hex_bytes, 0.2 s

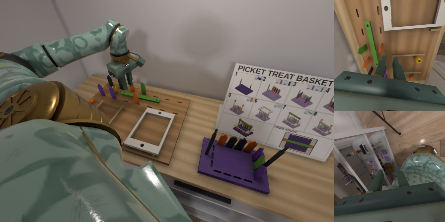R 241 833 -273, 21 76 62, -37 65 -67, 34. L -171 381 515, -2 100 6, -59 4 -80, 20. Base. Head 54 47. Camera 1371, 0 73 69, 100 0 0

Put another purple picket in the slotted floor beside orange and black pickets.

800800800800800800B175AC8008847C18246BAD1E800800800800800
